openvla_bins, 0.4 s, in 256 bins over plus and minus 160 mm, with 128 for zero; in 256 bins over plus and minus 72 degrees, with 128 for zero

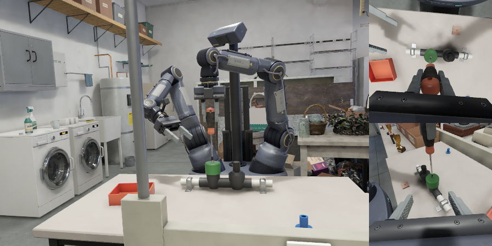R -6 60 1213, 69 55 -48, -63 11 -77, 77. L 98 -16 1111, 5 99 11, 97 -2 -24, 32. Base. Camera 373, -5 -99 -10

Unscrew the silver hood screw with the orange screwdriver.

128 128 128 128 128 128 178 129 128 126 133 213 137 55 128 128 128
